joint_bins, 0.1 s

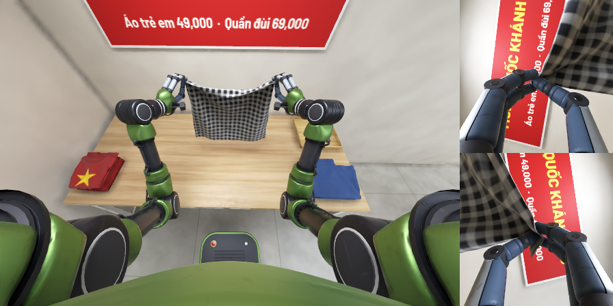R joints 9 20 129 29 -93 -17, 659 -182 1373, 89 42 18, -17 -7 98, 0, tips 0 -4 141, 12 3 144, -12 5 143. L joints 9 20 129 29 -94 -17, 659 180 1371, 89 -42 17, 15 -8 -99, 0, tips 0 4 141, 12 -6 144, -12 -5 144. Torso joints 727. Base. Head 0 57. Camera 103 -1 1719, 54 0 -84, 0 -100 0

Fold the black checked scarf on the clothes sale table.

128 128 128 128 128 128 1 128 128 128 128 128 128 128 128 128 128 128 128 128 128 128 0 128 128 128 128 128 128 128 128 128 128 128 128 128 128 128
